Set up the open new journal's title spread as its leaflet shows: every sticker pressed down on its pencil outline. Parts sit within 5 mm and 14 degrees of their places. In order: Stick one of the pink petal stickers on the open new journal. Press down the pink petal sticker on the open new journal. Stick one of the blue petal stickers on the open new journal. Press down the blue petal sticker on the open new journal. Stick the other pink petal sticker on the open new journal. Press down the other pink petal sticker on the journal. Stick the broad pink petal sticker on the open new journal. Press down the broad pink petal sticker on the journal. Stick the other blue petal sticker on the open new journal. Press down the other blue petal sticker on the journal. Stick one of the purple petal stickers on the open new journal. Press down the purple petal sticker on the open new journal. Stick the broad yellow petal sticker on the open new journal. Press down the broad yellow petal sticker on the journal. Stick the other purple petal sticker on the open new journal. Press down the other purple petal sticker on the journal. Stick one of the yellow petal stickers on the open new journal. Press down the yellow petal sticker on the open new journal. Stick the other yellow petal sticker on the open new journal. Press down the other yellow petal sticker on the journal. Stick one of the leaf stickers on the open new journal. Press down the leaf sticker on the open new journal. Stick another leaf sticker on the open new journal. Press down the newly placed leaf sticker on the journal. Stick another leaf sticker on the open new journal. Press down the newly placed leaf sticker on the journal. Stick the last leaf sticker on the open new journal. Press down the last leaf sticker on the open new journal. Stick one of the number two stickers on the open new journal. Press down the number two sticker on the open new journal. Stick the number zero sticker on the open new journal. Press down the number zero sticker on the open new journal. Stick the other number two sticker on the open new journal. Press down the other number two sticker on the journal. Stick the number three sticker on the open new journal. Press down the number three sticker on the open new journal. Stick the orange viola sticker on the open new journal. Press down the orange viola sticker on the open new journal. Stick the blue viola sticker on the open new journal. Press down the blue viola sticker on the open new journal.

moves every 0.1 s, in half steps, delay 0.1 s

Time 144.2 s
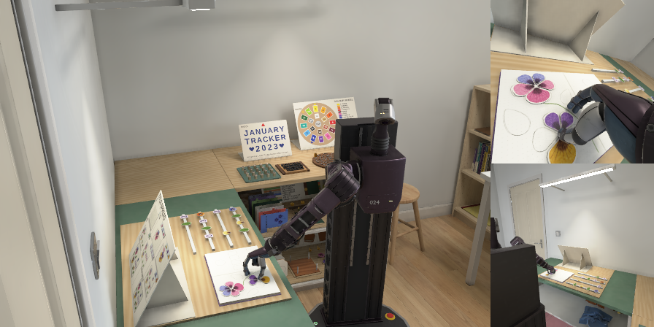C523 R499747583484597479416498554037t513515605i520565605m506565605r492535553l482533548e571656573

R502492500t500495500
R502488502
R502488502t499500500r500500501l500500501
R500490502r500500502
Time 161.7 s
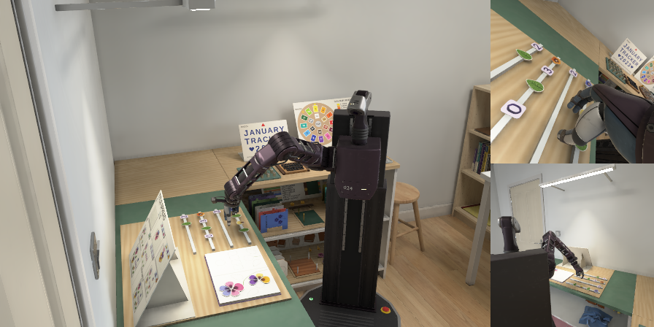C523 R474736663496600492480508598039t513514604i520566606m505566606r492534555l482533550e529645634

R503496534505420503500
R505500534503420503500
R509502533503418503500
R513504530503420505500
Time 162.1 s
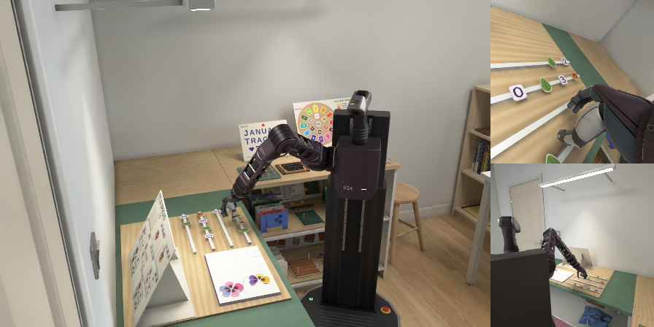C523 R475736670500600493430505572039t513514604i520566606m505566606r492534555l482533550e529639637

R517508529501420506500
R522514526501420506500
R530518524501422504500e451538519
R535522521499426504500e444544524
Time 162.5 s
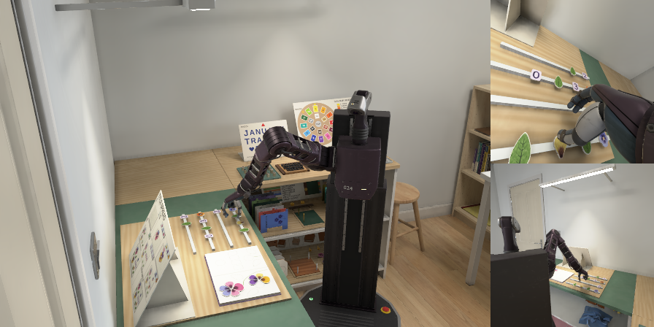C523 R479739676500600495403501522039t513514604i520566606m505566606r492534555l482533550e524642640

R538524516499436504500e446548524
R537524510499448504500e455548520
R528518506499466504500
R519514504498480502500
